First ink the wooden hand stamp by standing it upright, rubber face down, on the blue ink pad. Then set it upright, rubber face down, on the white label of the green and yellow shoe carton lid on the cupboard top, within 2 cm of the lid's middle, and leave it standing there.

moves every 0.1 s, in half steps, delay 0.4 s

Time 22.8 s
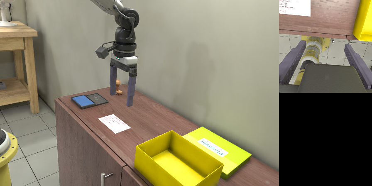C524 R494577412500600500565500424080e434481384

hold
R499500509501502498500
R496502524502504497500
R492506548503506495500
R490508573504508493500
R486508592504508493500
R484510603506510492500
R481512608506510492500
R482510609506510492500
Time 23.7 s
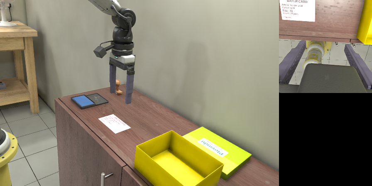C524 R492578419503600502562500422080e434482386

R482510609507512490500
R484510610507512490500
R482510609507512490500
R483510607507512490500
R485510608507510490500
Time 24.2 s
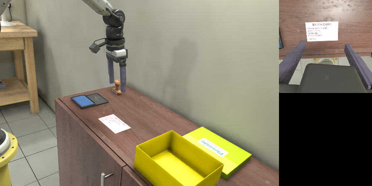C524 R488581448511599505554498416080e434485398

R482512609507510490500
R482512609507510490500
R483510607506510492500
R483512607507510493500
R485516608507508493500
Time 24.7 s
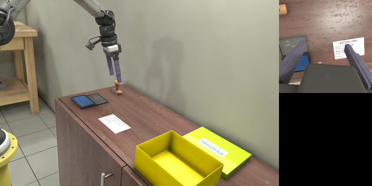C524 R483584479522597508544498410080e434492415

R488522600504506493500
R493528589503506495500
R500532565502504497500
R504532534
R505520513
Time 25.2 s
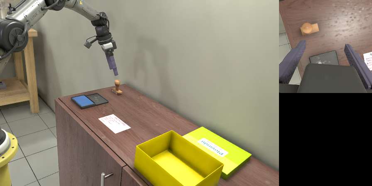C524 R478587509530595511536499407080e433507435

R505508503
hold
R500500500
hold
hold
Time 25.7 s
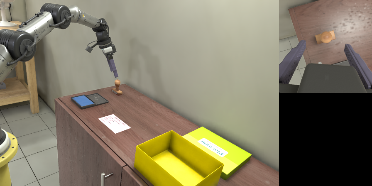C524 R478595521532594511533499406080e433522447

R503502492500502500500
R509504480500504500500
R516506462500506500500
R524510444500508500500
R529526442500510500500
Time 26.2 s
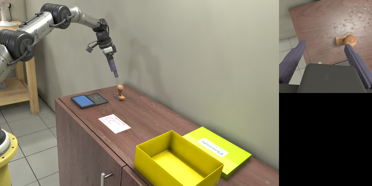C524 R479595521532594511533500406080e433522447

R535550456500510500500
R530558477500508500500
R522552493
R515540503500502500500
R511530502
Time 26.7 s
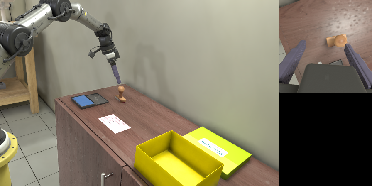C524 R485600508533594509526500404080e435515441

R507518500
R503508499
hold
R499500502500500500460
R500500500500500500460
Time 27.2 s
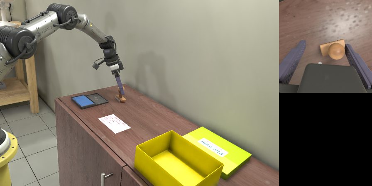C524 R490611507533594508523500403080e440521442

R500500500500500500460
R500500500500500500460
R500500500500500500460
R500500500500500500464
hold
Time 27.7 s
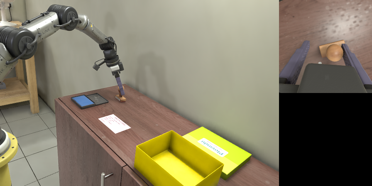C524 R490612507533594508523500403058e440522442

hold
R500486500
R497472501502498501500
R486454495505498503500
R471446485507496504500
R447452474508494506500
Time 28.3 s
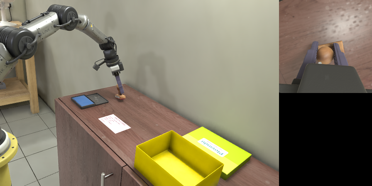C524 R490612507533594508523500403029e440522442

R425468464509494508500
R414482459510492509500
R409494456512492511500
R409502456512492511500
R411504457510492509500
